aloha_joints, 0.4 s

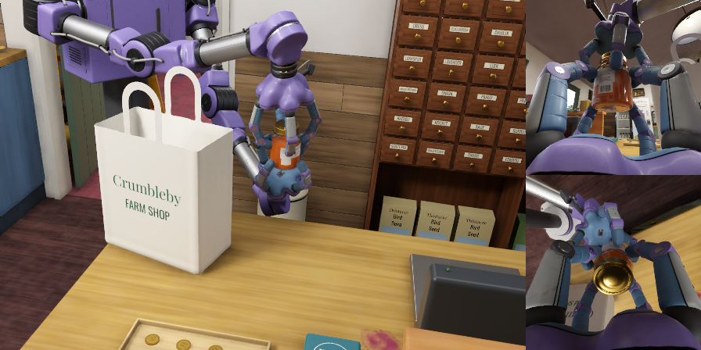R joints 75 -17 34 66 -145 111, 742 5 222, -8 19 -98, 83 -54 -18, 63, tips 0 -41 179, 41 1 179, 0 41 179, -41 1 178. L joints 34 -12 33 -57 97 132, 737 9 186, 45 -37 81, -89 -19 41, 84, tips 0 52 179, 52 0 178, 1 -52 178, -49 0 178. Camera 1597 -890 732, -65 62 -44, 68 73 4
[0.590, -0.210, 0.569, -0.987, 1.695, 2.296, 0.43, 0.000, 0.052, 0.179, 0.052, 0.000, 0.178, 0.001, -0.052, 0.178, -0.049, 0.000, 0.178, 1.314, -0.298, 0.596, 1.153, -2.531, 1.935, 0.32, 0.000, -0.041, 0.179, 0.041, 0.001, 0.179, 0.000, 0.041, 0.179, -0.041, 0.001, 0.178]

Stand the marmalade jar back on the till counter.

[0.589, -0.210, 0.569, -0.987, 1.695, 2.296, 0.60, 0.000, 0.068, 0.179, 0.069, 0.000, 0.179, 0.000, -0.068, 0.179, -0.068, 0.000, 0.179, 1.382, -0.287, 0.557, 1.214, -2.573, 1.969, 0.25, 0.000, -0.009, 0.162, -0.001, -0.001, 0.154, 0.000, -0.001, 0.155, 0.002, 0.000, 0.155]
